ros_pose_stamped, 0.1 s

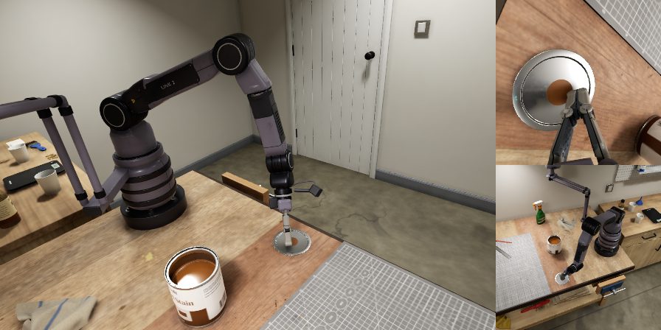R 410 -210 892, 1 -50 -86, 2 -86 50, 0. Camera 373 -790 1418, -6 88 -46, 99 1 -11
pose: {position: {x: 0.4103, y: -0.2104, z: 0.8916}, orientation: {x: 0.966, y: 0.008, z: 0.001, w: 0.260}}
gripper: {position: 0.0000}

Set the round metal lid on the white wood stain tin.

pose: {position: {x: 0.4272, y: -0.1832, z: 0.8886}, orientation: {x: 0.967, y: 0.009, z: 0.002, w: 0.256}}
gripper: {position: 0.0003}
